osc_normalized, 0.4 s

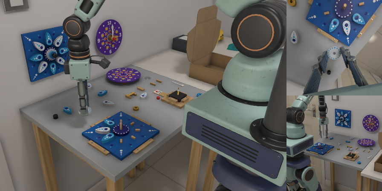R 520 141 82, 1 0 -100, -78 63 -1, 42. Camera -173 578 562, 60 -64 -48, -72 -70 2

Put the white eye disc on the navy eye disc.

[-0.469, -0.201, 0.076, -0.002, 0.003, -0.073, 0.50]
